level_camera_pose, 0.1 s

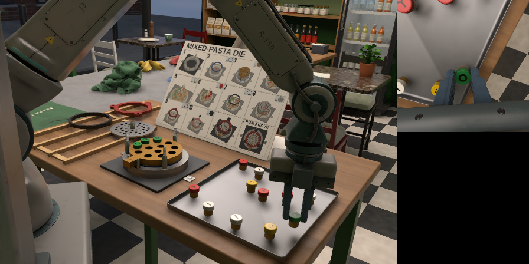R 196 392 603, 0 100 0, 98 0 -22, 22. Base. Camera 437, 1 36 93, 100 -3 0
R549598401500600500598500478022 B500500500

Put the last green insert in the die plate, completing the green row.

R541593407500600499598500479000
